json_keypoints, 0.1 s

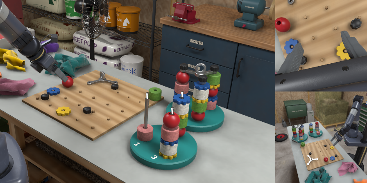R 382 314 149, 59 14 -80, 25 -97 1, 75. Base. Camera 49 -909 719, 43 78 -45, 88 -47 4
{"arm": {"points": [311.7, 297.1, 244.4, 370.5, 359.6, 148.2, 394.0, 268.1, 149.5]}, "base": [0.0, 0.0, 0.000]}

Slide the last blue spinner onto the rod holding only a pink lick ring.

{"arm": {"points": [295.2, 347.4, 222.3, 355.9, 408.2, 126.0, 375.4, 315.7, 126.4]}, "base": [-0.1, 0.1, 0.000]}
